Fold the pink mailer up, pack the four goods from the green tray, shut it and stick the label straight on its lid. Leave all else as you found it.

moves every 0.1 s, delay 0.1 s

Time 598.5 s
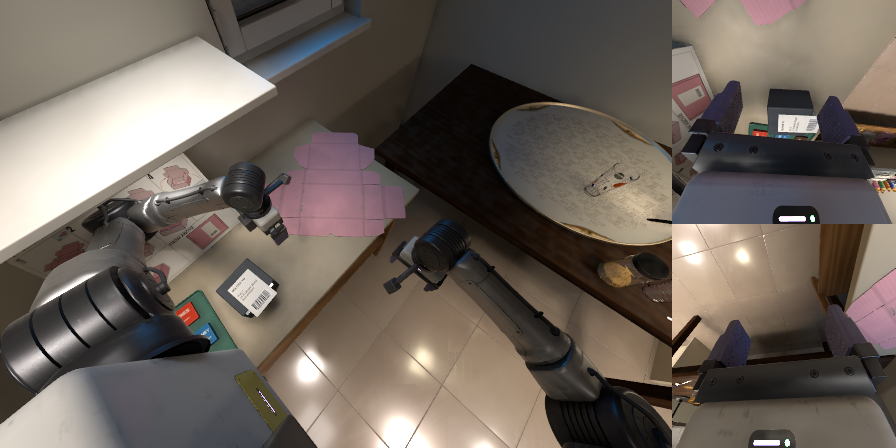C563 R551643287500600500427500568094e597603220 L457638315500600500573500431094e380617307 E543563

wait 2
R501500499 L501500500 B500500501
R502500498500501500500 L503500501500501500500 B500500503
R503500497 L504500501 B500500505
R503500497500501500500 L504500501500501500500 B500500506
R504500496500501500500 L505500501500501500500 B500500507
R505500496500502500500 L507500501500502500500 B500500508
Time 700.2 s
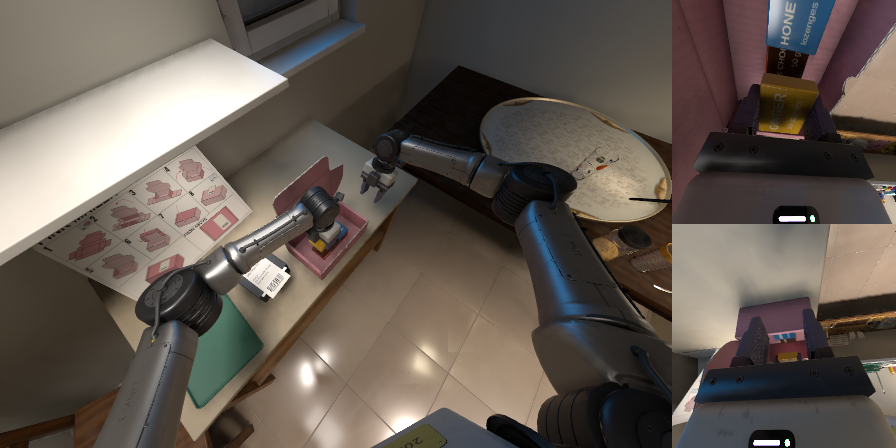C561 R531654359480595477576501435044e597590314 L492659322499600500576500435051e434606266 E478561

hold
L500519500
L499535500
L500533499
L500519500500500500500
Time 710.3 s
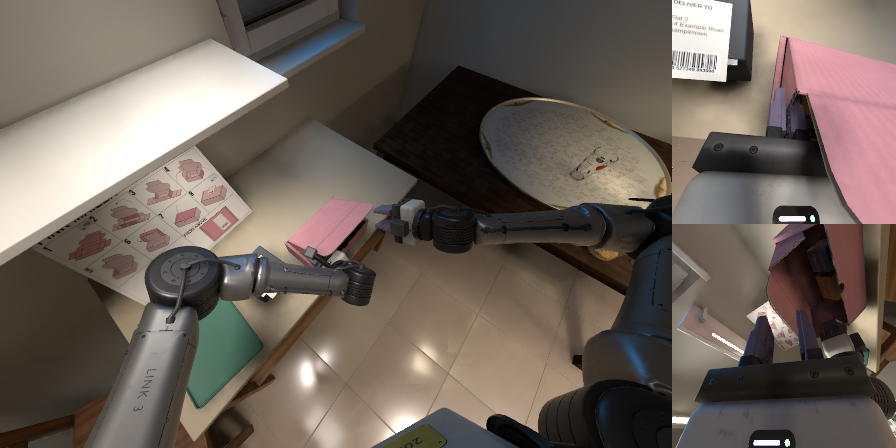C561 R529626323435557551523578442030e639580288 L485655305437556553563498577002e440595272 E478561

R473500482513489484500
R470508487507493491500
R476513500
R483515510501500499500
R485515513
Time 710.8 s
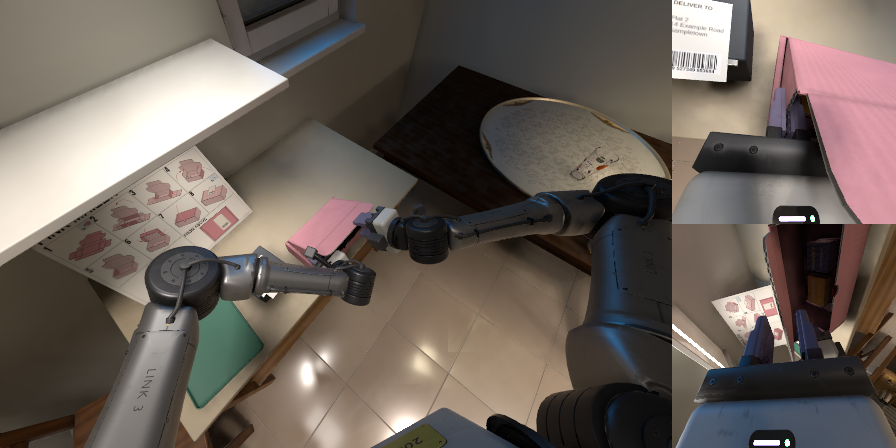C561 R517628319440562551547579460030e626582300 L485655305437557553563498577002e440595272 E478561

R488512510500500500470 L500500500501500500513
R494506505
hold
hold
hold
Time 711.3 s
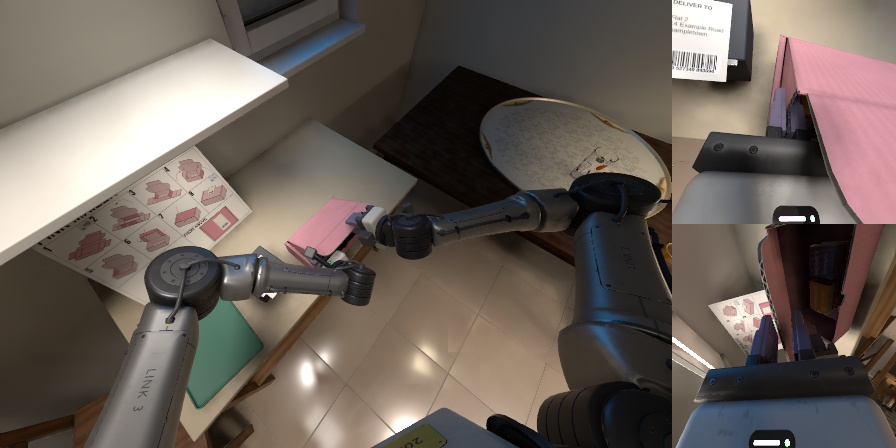C561 R513632322440562551547579460016e620585303 L485655305437556553563498577004e440595272 E478561

hold
hold
hold
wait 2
L509492492499501501500
L517483485498502501500e510493504
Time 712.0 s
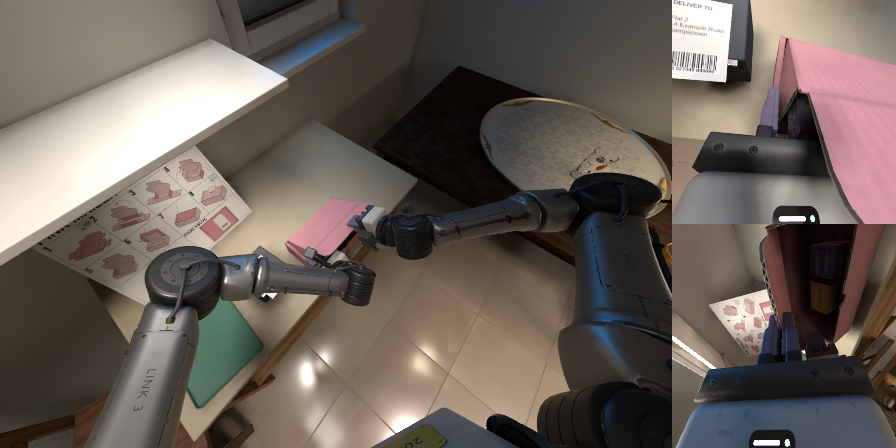C561 R513632322440561552547579460002e620585303 L485655305437556554563497577015e440595272 E478561

L519480483498501501500e515484507
L511483482499500501515e514473509
L492484475499501500500e497470506
L473485469498504499540e475470501
L463489474495508497500e459474495
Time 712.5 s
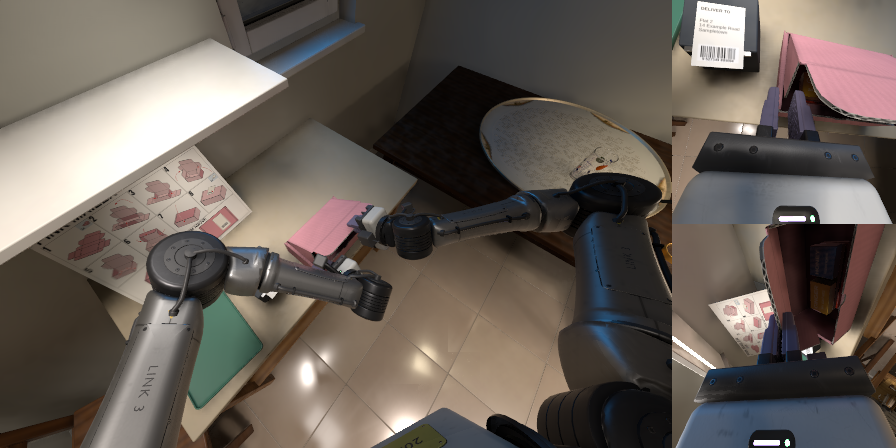C561 R513632322440561552547579460002e620585303 L490646295438557554565500576015e444585275 E478561

L464493486492513494500e453474490
L468498500489519492500
L470501509486523490500
L472503513485525489500
L473503515485526489500e443473466
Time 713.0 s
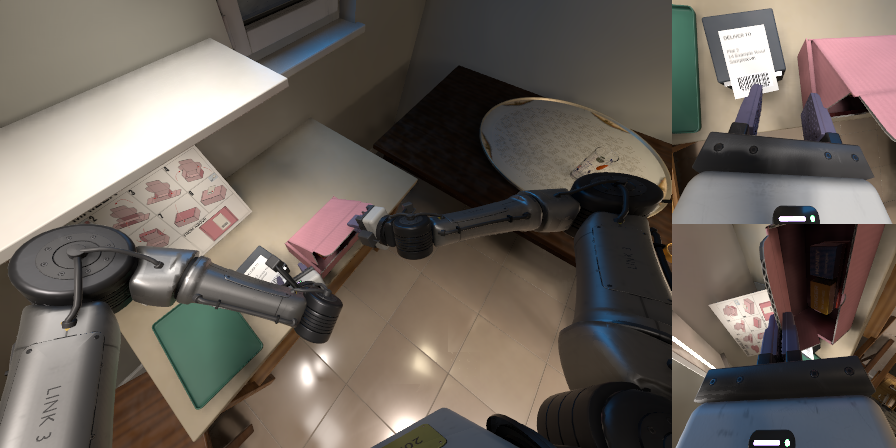C561 R513632322440561552547579460002e621585303 L472642290461572558584502555054e419571268 E478561

L474503516485527490500e453473466
L476503518486528491500e463474469
L479504522488527493500e476482477
L484504526491526496500e483494484
L488503529494525498500e490504491
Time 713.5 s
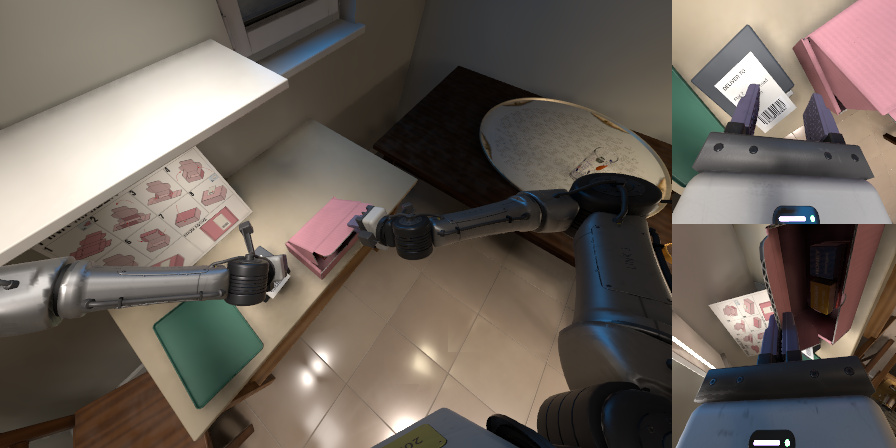C561 R513632322440561552547579460002e621585303 L459645299500589546599495509055e396558252 E478561

L490503531496525500500e497509498
L492504532497524502500e503509504
L493505532498523502500e509506509
L494505532498522502500e512507512
L496505533499521503500
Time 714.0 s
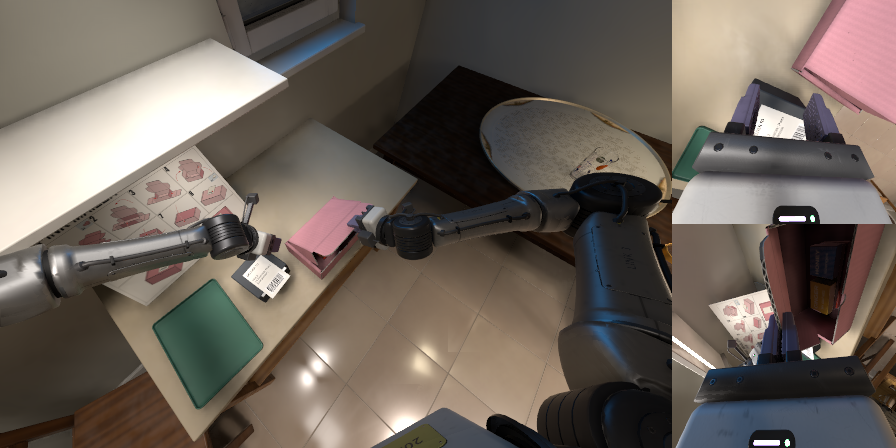C561 R513632322440561552547579460002e620585303 L454647316518592534594494466055e395561252 E478561

L502507537499521503500
L509511542499519503500
R500501500 L521513544499514502500
L531515544500508501500
L538517544e557530529
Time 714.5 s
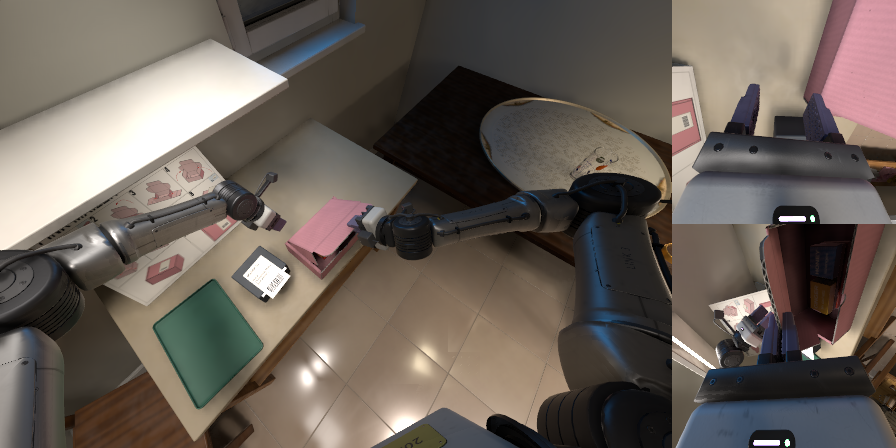C561 R513632322440561552547579460002e620585303 L457652337524594524577496437055e408573262 E478561

L540519540e562529525
L535523527e553526516
R500501500500500501500 L525526511
R500501501502500503500 L515518500
R500502501504500505500 L509507495
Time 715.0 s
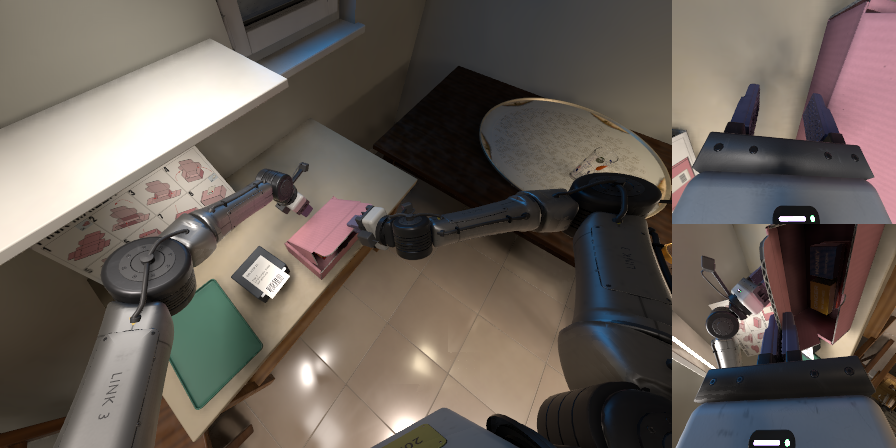C561 R513632322440561552546579461002e620585303 L474662353525594523576496435055e434588272 E478561

R499502502508500510500 L504501497
R499503501512500515500 L501500499
R499503501515500518500
R498503501516500520500e507529484
R497503503517500520500
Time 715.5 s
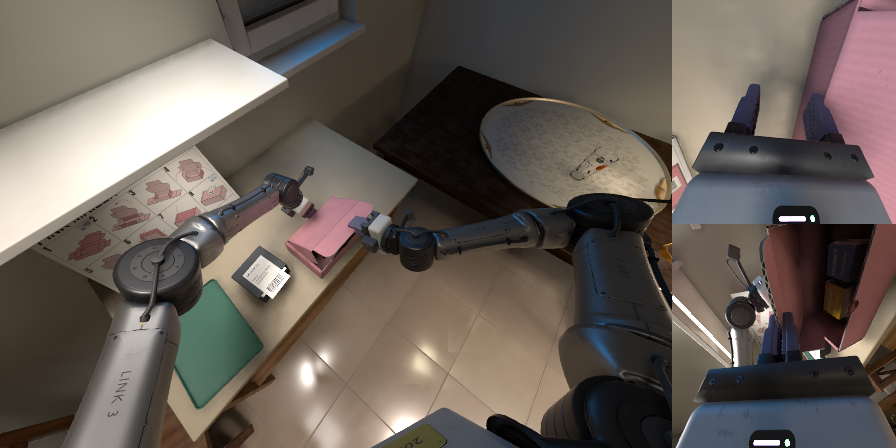C561 R514633322430538560529592475002e625595297 L477664352524594524576497435054e435588272 E478561

R496503504517500520500
R495503504516501519500
R494502505515501519528
R493501506515501518500e485526496
R492502506513501515500
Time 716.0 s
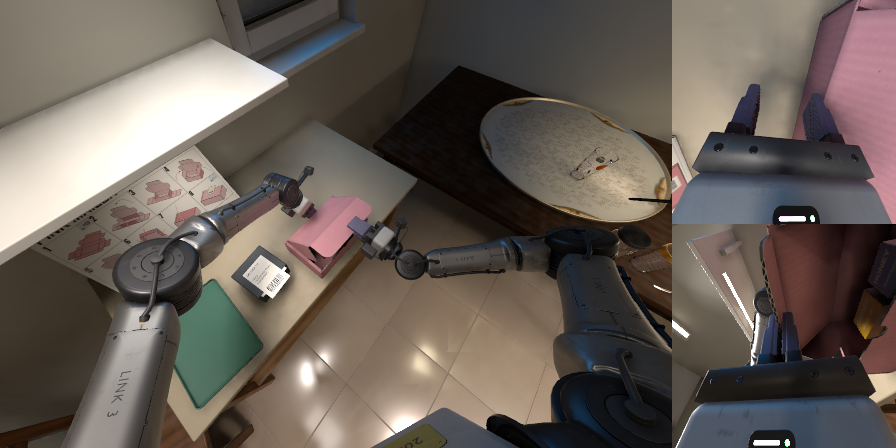C561 R512635324423494564495600504002e624610290 L477664352524594524576497435055e435588272 E478561

R494508504505501506500
R497514502497501496500
R499515502489501486500
R500511501483501480500
R501506499481501478500
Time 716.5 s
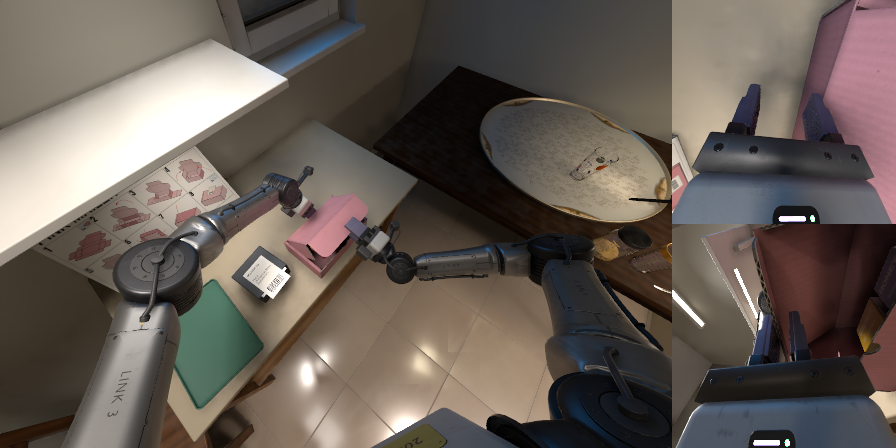C561 R510639325424488564491599508021e621615289 L476664352524594524576497435054e435588272 E478561

R501505498481500478500e502470517
R501506499481500478500e497467521
R501506499481500478500e492466523
R501507498482500478500
R502509497482499478500
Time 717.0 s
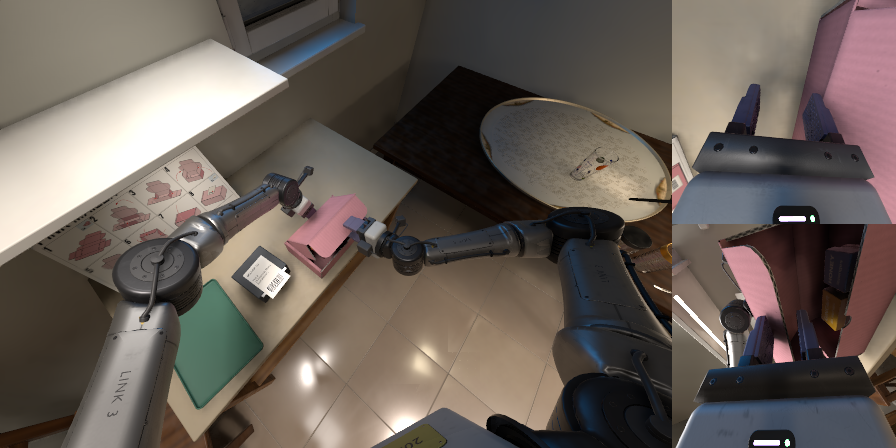C561 R511642325430537560528593475031e622600298 L476664352524594524576497435054e435588272 E478561

R503511497481499477500
R503513496481500478500
R503516497485500482500
R503521497489500486500
R503525497493500491500
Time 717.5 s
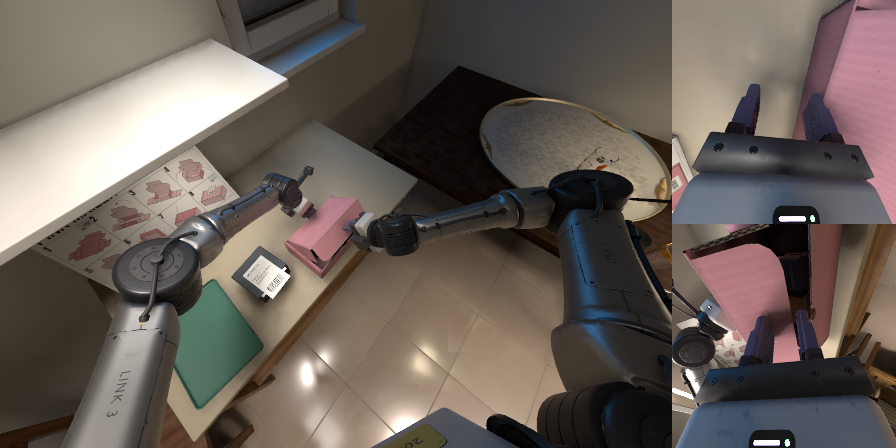C561 R513647323450576542558565451030e614587307 L476664352524594524576497435054e435588272 E478561

R503525497
R505525495
R507523493
R505515495
hold
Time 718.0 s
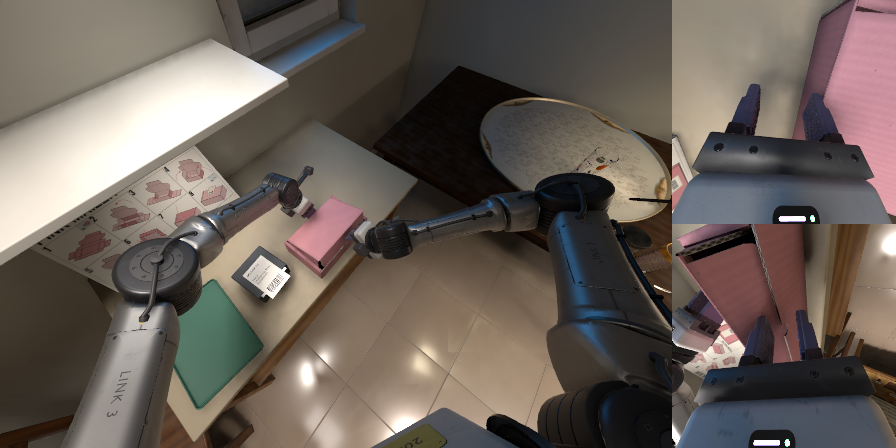C561 R516659321456582537562558447030e612591307 L476664352524594524576497435054e435588272 E478561

hold
R500486497495499497470e497485505 L491479498498498501500
R499472496491498494500e496472509 L482459494496496502475
R493464501487498492500e489464513 L477450486496494504500
R487466503484498491500 L480457473497493507500
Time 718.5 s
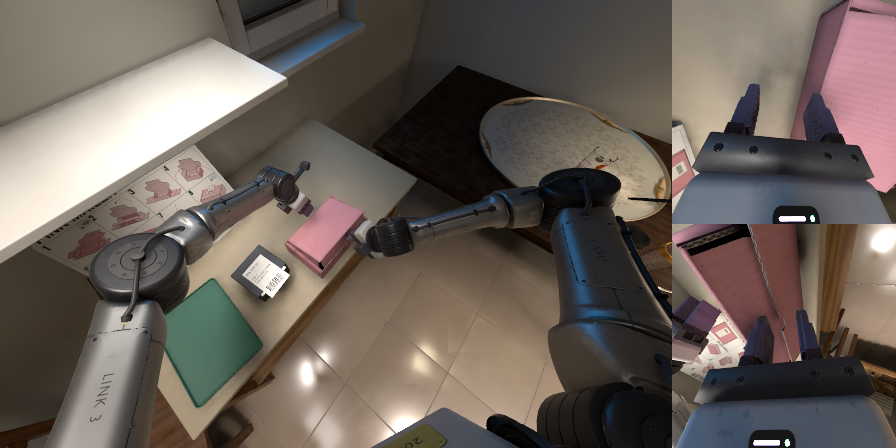C561 R516655319459586531565551444030e611586309 L473656351522595522577496437055e430581272 E478561

R483470505484497491500 L487469459501494512500
R481478508486497492500 L493481450506495517500e488440491
R477491513490498494500 L496490443510497521500e495447491
R476505517494499496500 L497494441512498523500e493472492
R485517510 L499497443514501523500e497488496
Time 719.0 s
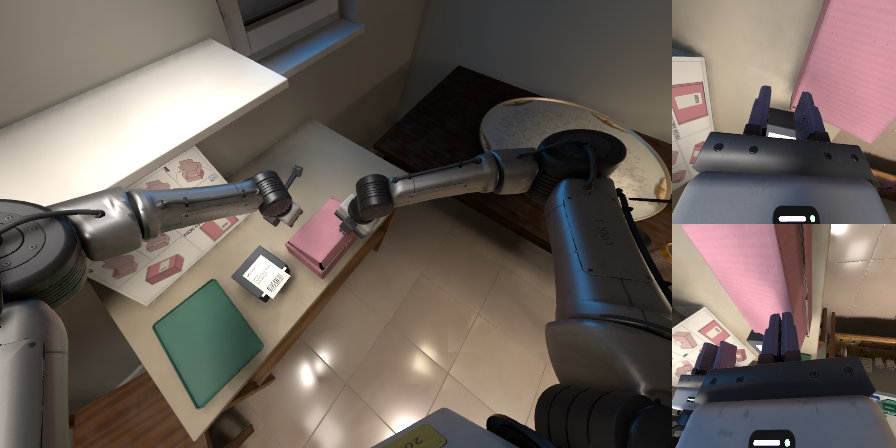C561 R507642323472596507573527438000e598573316 L467641329497595530581520445030e419553267 E478561

R497522501 L502499448516506522500e506498502
R505523497 L506503455518511520500e507509505
R506523496 L509507462519516518500e502527506
R505525497 L509510467519520517500e498541505
R503524498 L510511468519521517500e498548504
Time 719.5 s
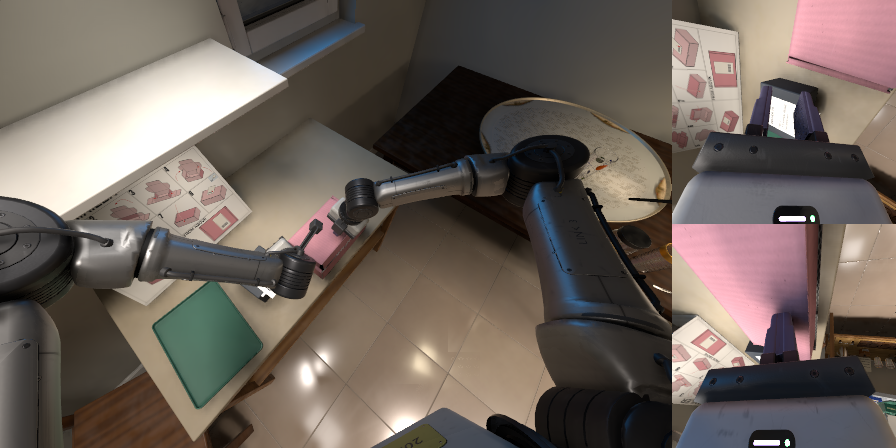C561 R505652325473596505574524437000e593579317 L469642303470575559558563449030e420555268 E478561

R502518499 L511511468519522517500e510540507
R501511499 L512511469519522517500e515539506
R501506500 L512511470519521516500e510546501
L511512470518518515500e503552495
L507512476515510513500e503548493
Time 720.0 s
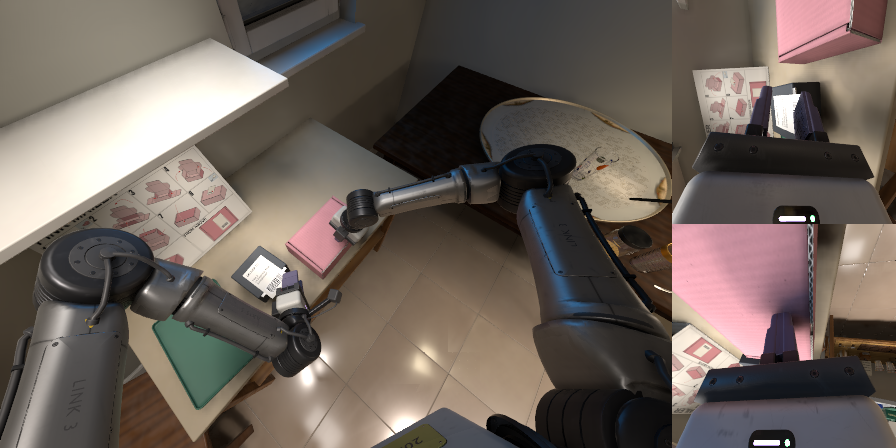C561 R505660324473596505574524437000e592583317 L474647287483541590516591462030e423578270 E478561

L506512483512503508500e487558479
L502511488511497506500e465577454
L494512491511489505500e463587436
L489513494511483504500e479582431
L490514497512478502500e497576430
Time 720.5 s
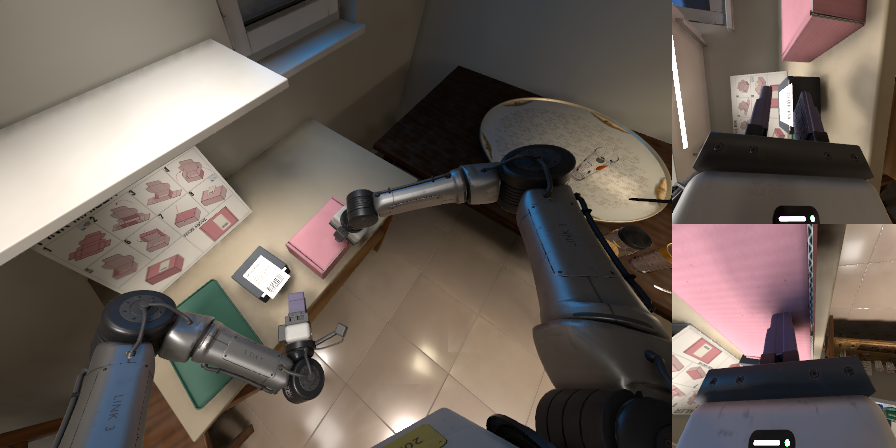C561 R505660325473596505574524437000e593583317 L476653278480516597499599483030e413613253 E478561

L488516498512475501500e513570431
L488515497509478500500e518552444
L492508498505488500500e512525471
R500502499
hold
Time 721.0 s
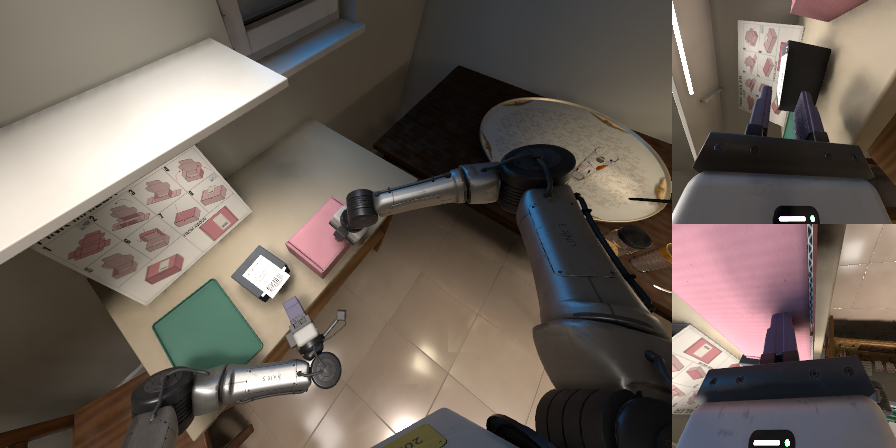C561 R505660325473596505574524437000e592583317 L471660276447500585500600499030e417643224 E478561

L500500501500500500500
R499495505498500500500 L498501503
R497481517494499500500 L493500509e496502492
R494471531489499500500 L488500516e494503487
R491471540485498500500 L486500518e494503486
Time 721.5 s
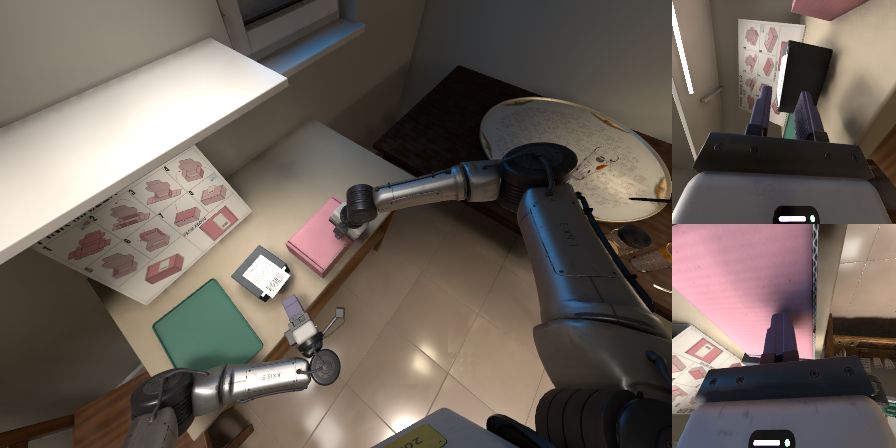C561 R505657328474596501574521437000e592581317 L470660278446500584500600500030e416643223 E478561

R489476543482498500500 L486500517e495502488
R489480544481497500500 L486501516e496503489
R491485537483497500500 L489501513500500500470e497503491
R495492521491499500500 L494500507e498501495
R499498506497500500500
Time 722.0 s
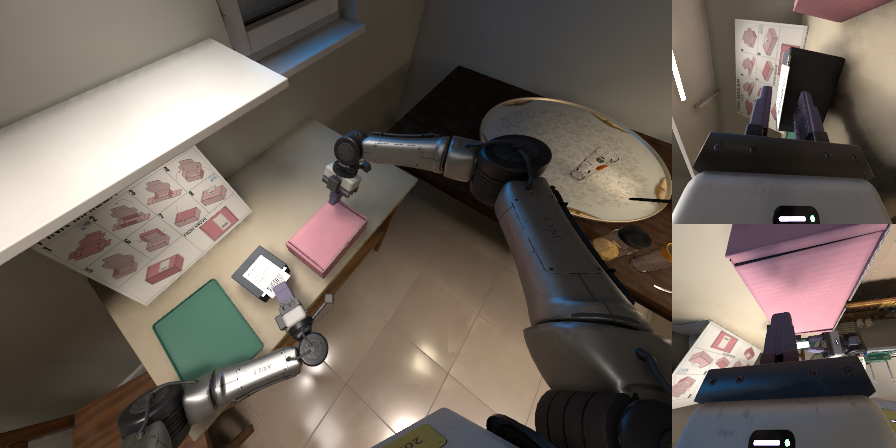C561 R500645349474592471577501437000e578580320 L463660287446500584500600500030e414645216 E478561

hold
hold
hold
hold
hold
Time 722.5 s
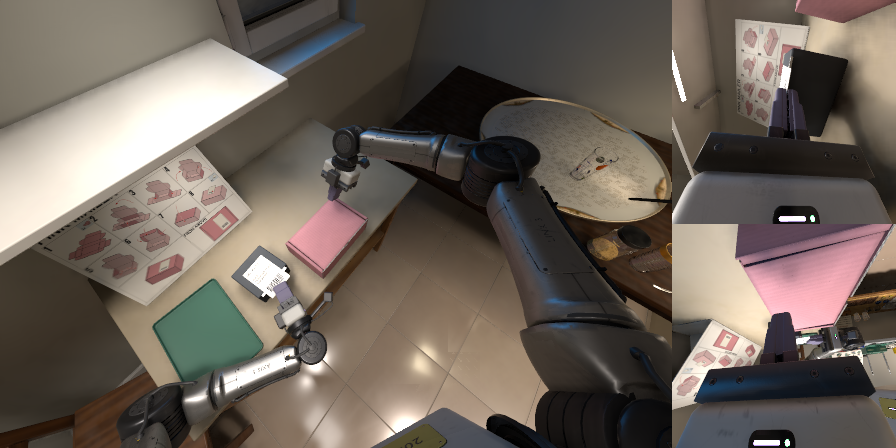C561 R500644350474591468577500437000e576581320 L462660287446500584500600500000e414645216 E478561

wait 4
R500499500
hold
hold
hold
L503499498e502503496
L507496496e505506493
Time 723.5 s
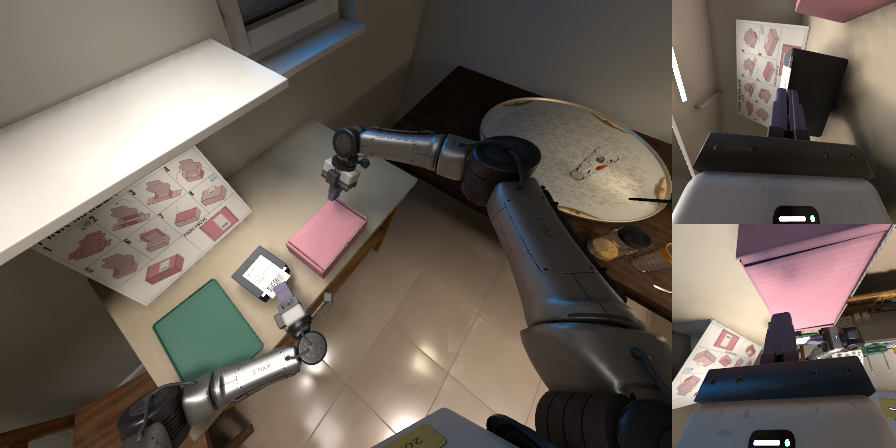C561 R500644350474591469577500436000e577581320 L462660287446499584499600500000e414645216 E478561

R501500499 L511491492e508509489
L514486490e511512486
L522475496500501500500e521516487
L533466506500503500500e531515498
L542470519500504500500
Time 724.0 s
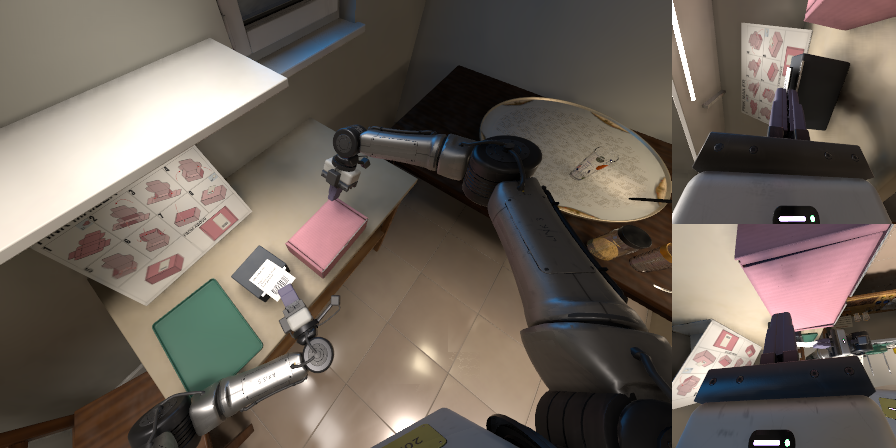C561 R500644350474591469577500436000e577580320 L469653284447500585500600500000e420650211 E478561

L545480531501505500500
L544491541501505500500
L541498547500504500500e538494537
L538503551500503500500e539490538
L536506554e541487535
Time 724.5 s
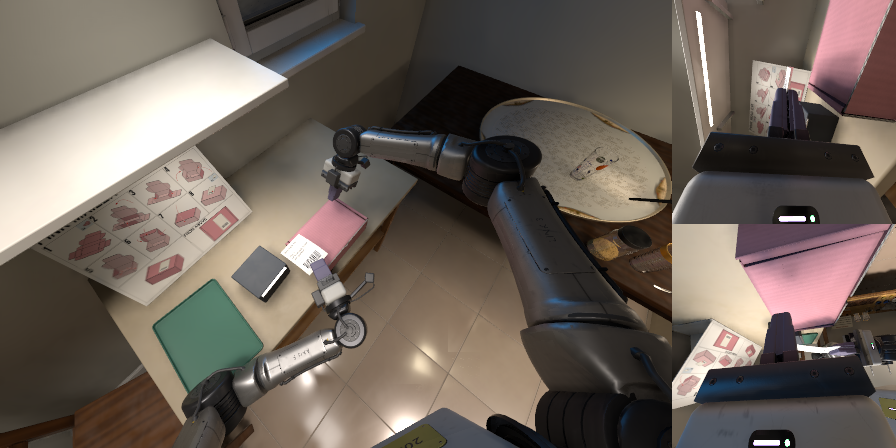C561 R500644350474591469577500436000e577580320 L491644301453500588500600500000e440652224 E478561

L535507555e545484533
L532507552e544482531
L520505532
L507503511
L499502500
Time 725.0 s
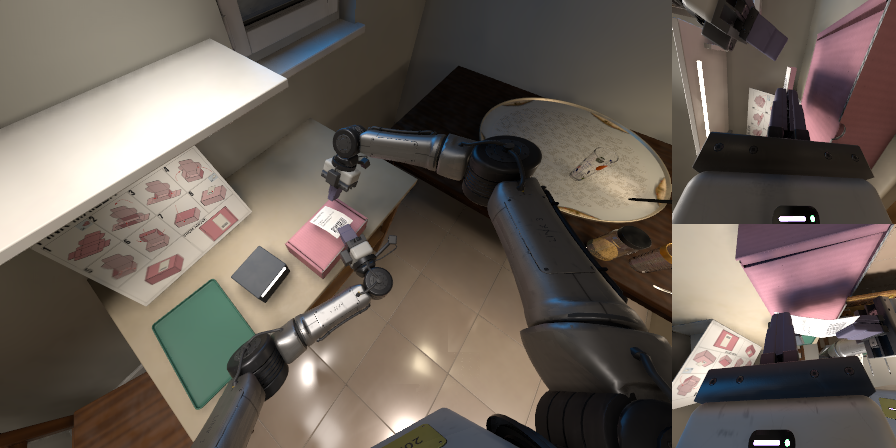C561 R500644350475591469577500436000e577581320 L508646326454499589500600501000e461644240 E478561

hold
hold
hold
hold
L499500501
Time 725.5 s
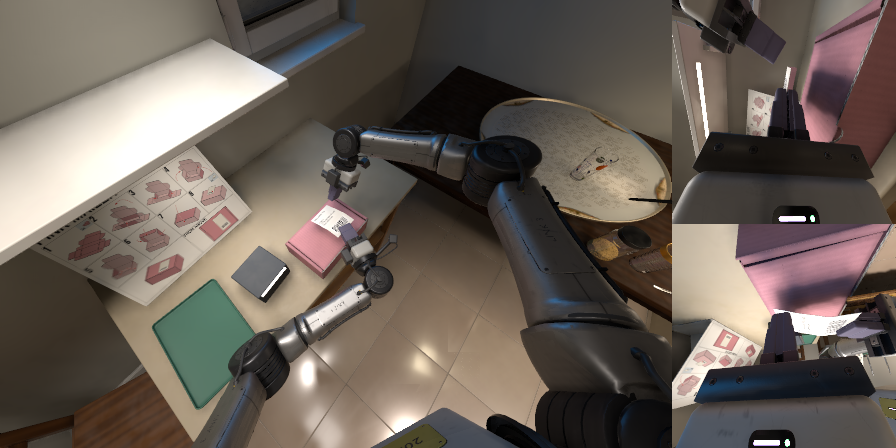C561 R500644350474591469577500436000e577580320 L508647327455500589500600500000e461644240 E478561

L500500501
hold
hold
hold
R491506488 L500506500
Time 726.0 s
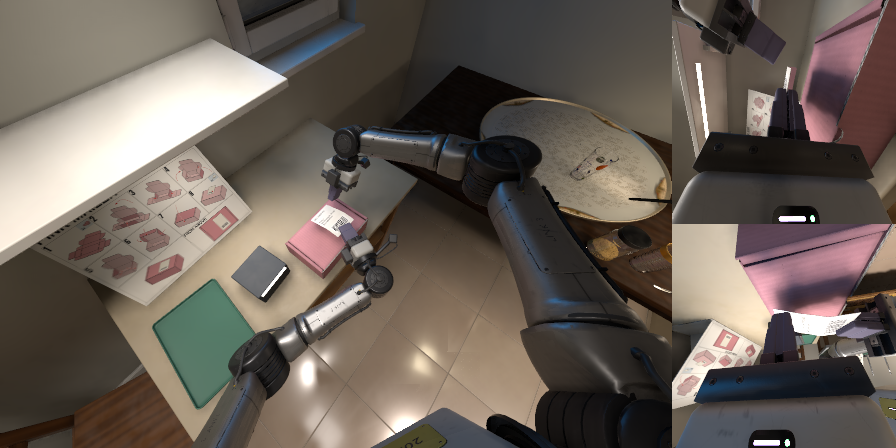C561 R500644350474591469577500436000e577580320 L508647327455500589500600500000e461644240 E478561

R482513476500499500500 L501512500500499500500
R478516470 L501516500
R480514473 L501516499500499500500
R488509483 L501514500
R496505493 L501511500
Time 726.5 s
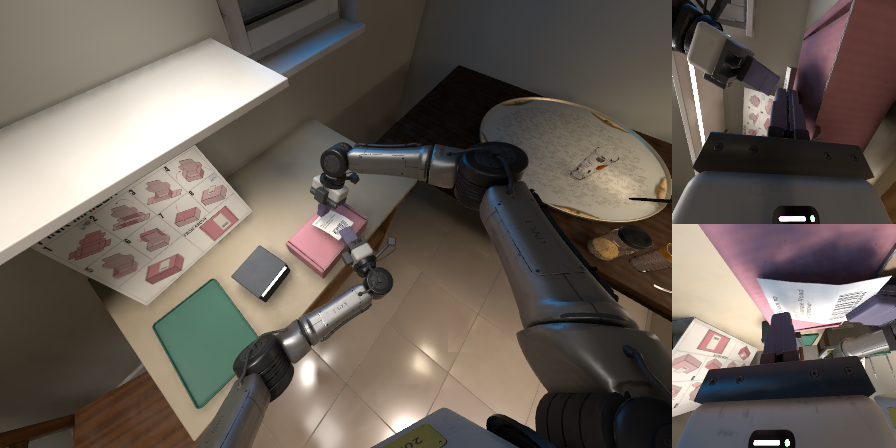C561 R491650338475591468578500437000e574584320 L508653327453499588500600500000e463645239 E478561

R498512497 L500507500
R496522495
R496522495e492509499 L500500500
R499514498 L500499500499499500510
R500505502
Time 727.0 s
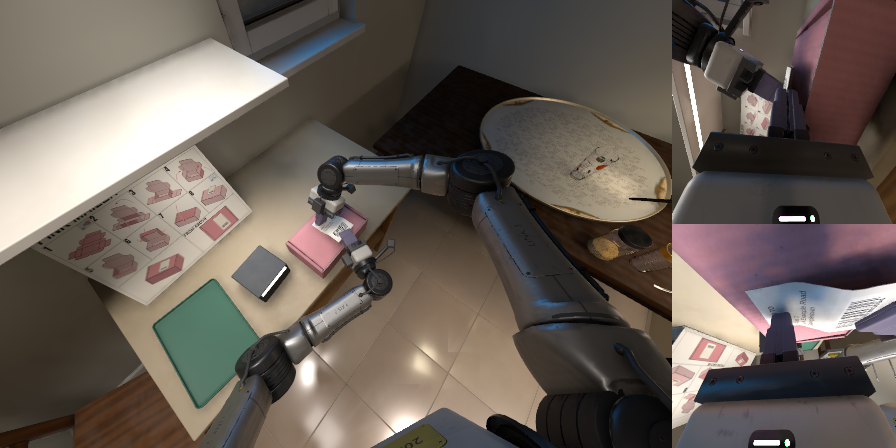C561 R490658336475591468578500437000e572588319 L508656327453500588500600500000e464645239 E478561

R501504501 L501498500500500500500
hold
hold
hold
hold
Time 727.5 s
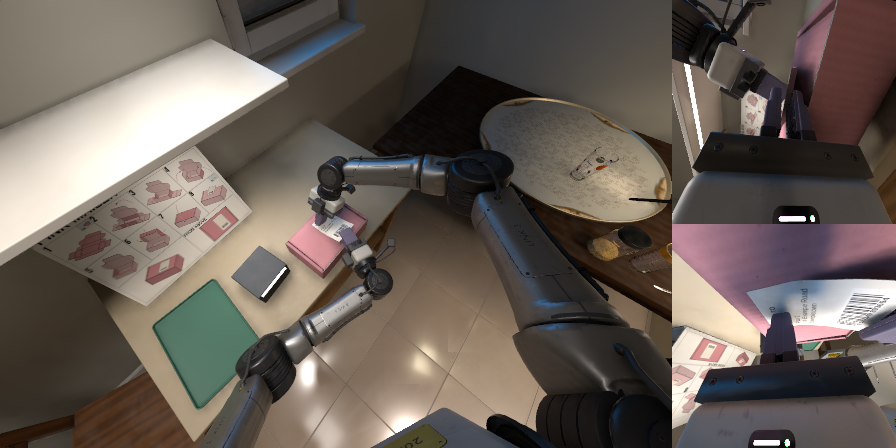C561 R490658337475591468578500437000e571588319 L508655327453500588500600500010e465645239 E478561

L500499500
hold
hold
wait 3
L500500498
hold
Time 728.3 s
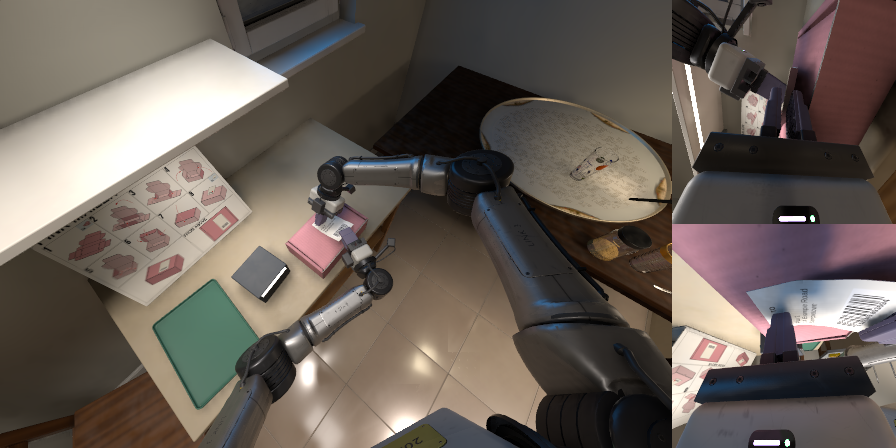C561 R490658337475591468578500437000e571588319 L508655327453500588500600500010e465645239 E478561

hold
hold
L506501490
L512500478500500500540
L513495464
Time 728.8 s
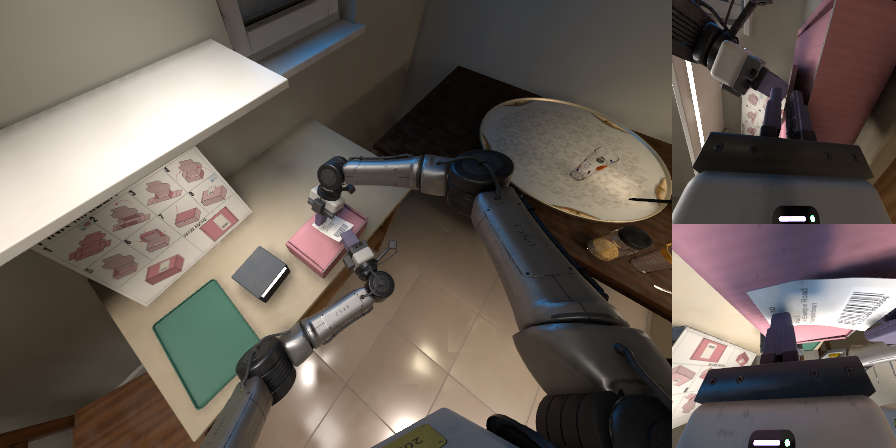C561 R490658336475591468578500437000e571588319 L510655324453500588500600500010e465646238 E478561

L508489455e490512482
L500484451e483512481
R501503499 L492481451e478512480
R503498497 L486478451e479515472
R507494494 L483478454e482515467
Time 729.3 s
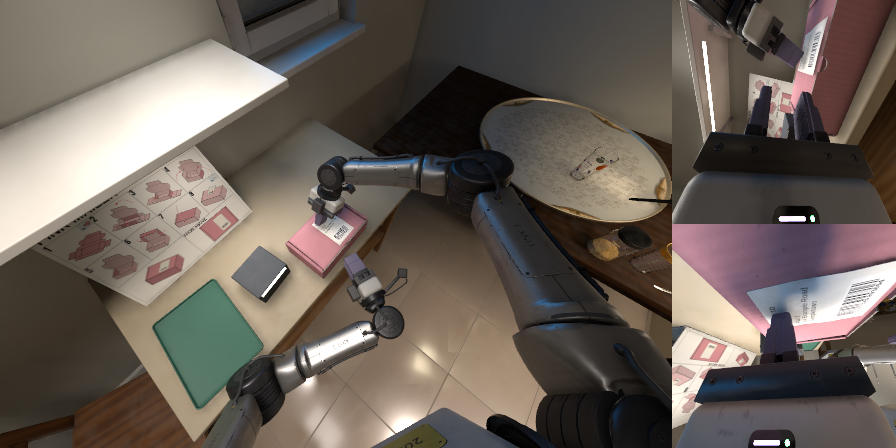C561 R490658336475591469578500437000e571588319 L511648300453500588500600500035e459652228 E478561

R517493487 L488486471e489509477
R523497483 L496495490
R518503489
R507507496
R499508499500499500500
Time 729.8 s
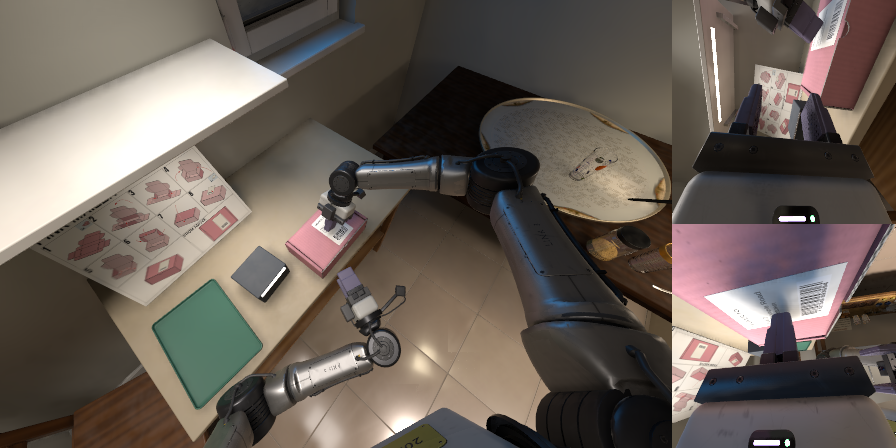C561 R497657331475592469578500437000e580586319 L507643290453500588500600500050e454656219 E478561

R498506499
hold
L500500500
R503498498
R507493495
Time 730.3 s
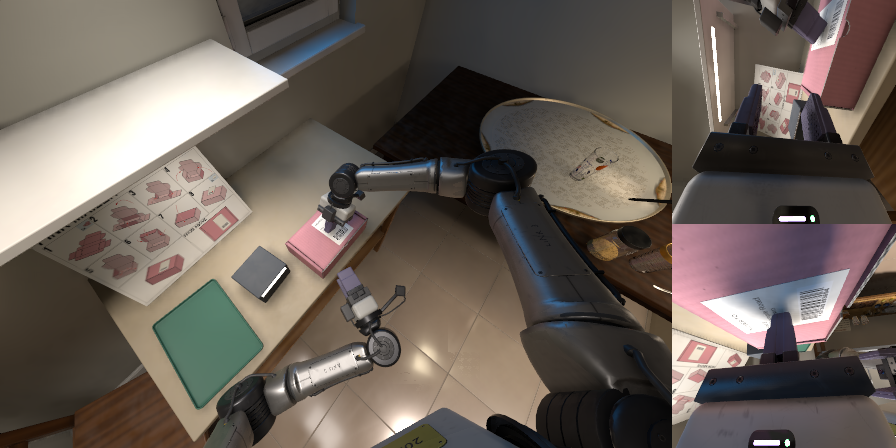C561 R497659330475592469578500438000e580587318 L507643290453500588500600500050e454656219 E478561

R515491487
R522494482
R517503487
R507509495
R500510499
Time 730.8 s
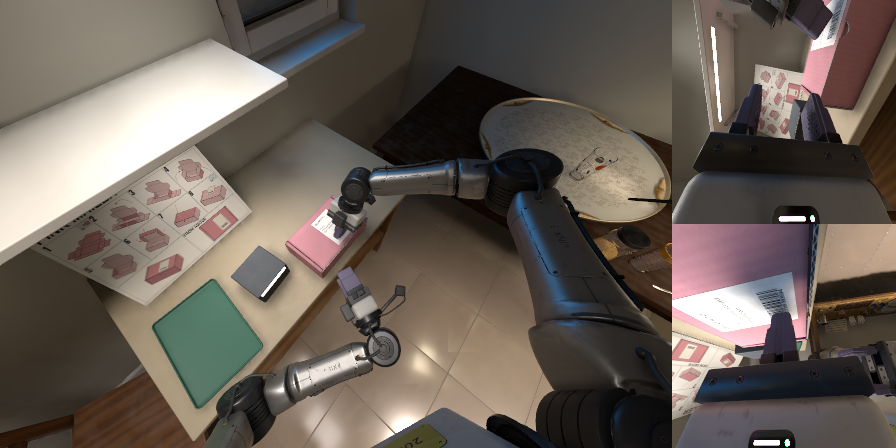C561 R505657325475592469578500438000e589585317 L507643290453500588500600500050e454656219 E478561

R498507501e496500501
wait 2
R500503500
hold
R500502500
R501493502
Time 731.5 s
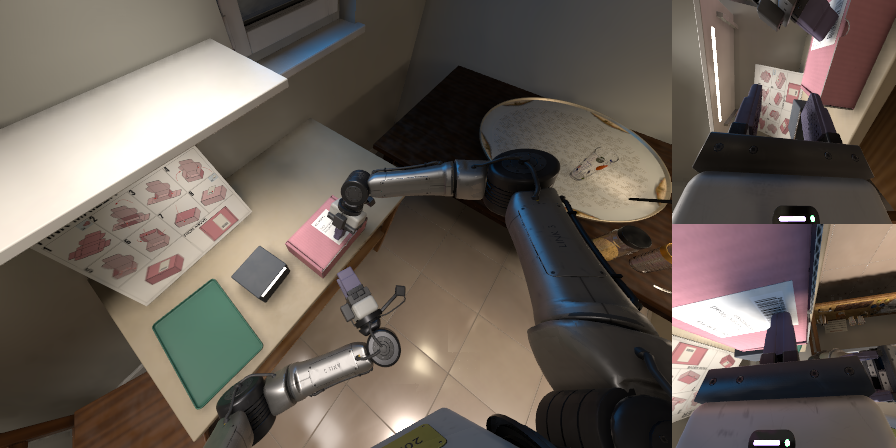C561 R504659325475592468578500438000e588585317 L507643290453500588500600500050e454656219 E478561

R505481505500500500540
R516468515500500500540
R528462525500500500540
R536463532500500500540
R539468534500500500540e525483493
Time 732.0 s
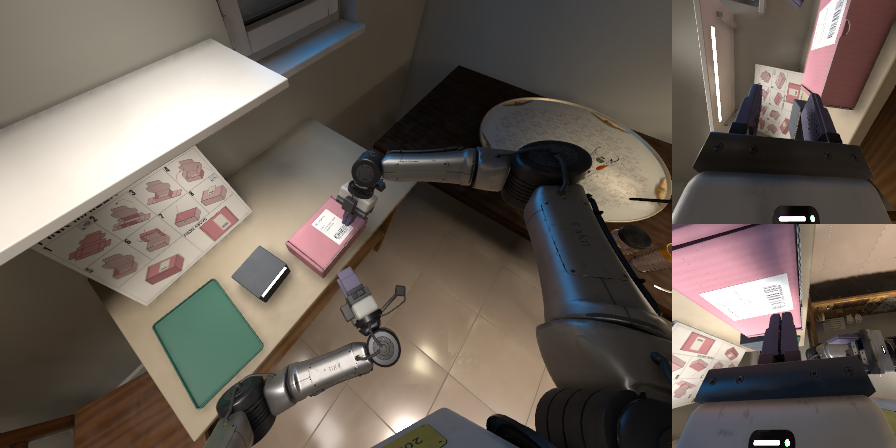C561 R513645332475592469578500438005e595580316 L507643290453500588500600500050e454656219 E478561

R541474535500500500540e522484493
R539478534
R526486522
hold
hold
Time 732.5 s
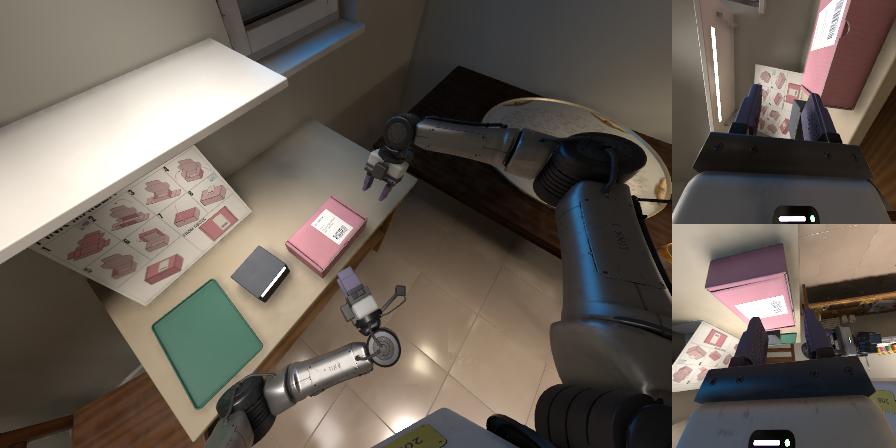C561 R530633347475592469578500438050e605573313 L507642290453500588500600500050e454656219 E478561

hold
hold
hold
hold
hold
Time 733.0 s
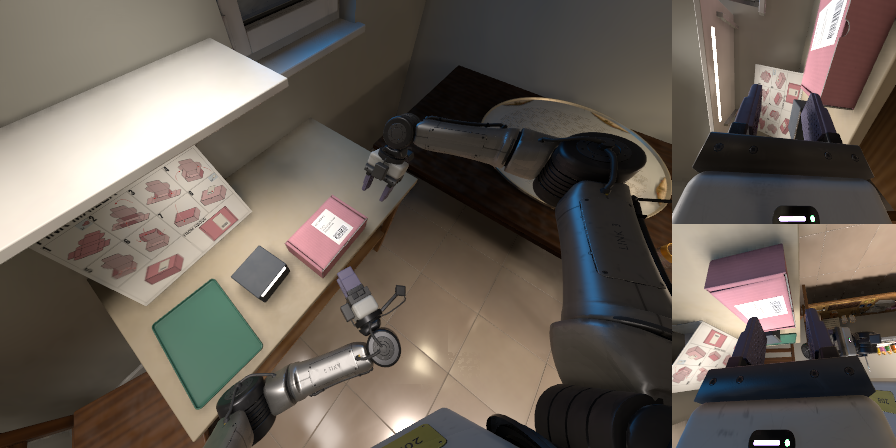C561 R530634347475592469578500438050e605573313 L507642290453500588500600500050e454656219 E478561

hold
hold
hold
hold
hold
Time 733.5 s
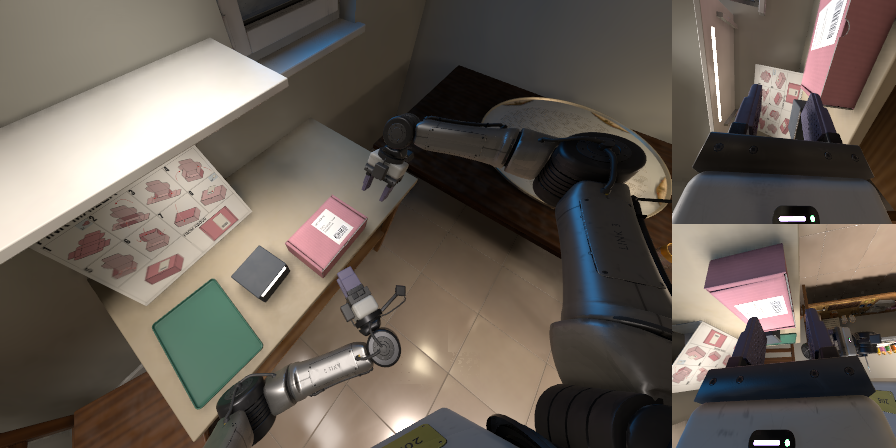C561 R530634347475592469578500438050e605573313 L507642290453500588500600500050e454656219 E478561

hold
hold
hold
hold
hold
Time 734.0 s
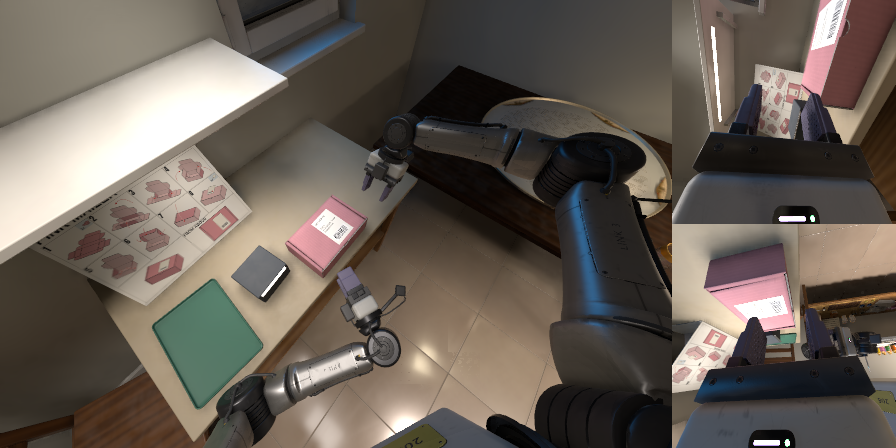C561 R530634347475592469578500438050e605573313 L507642290453500588500600500050e454656219 E478561

done
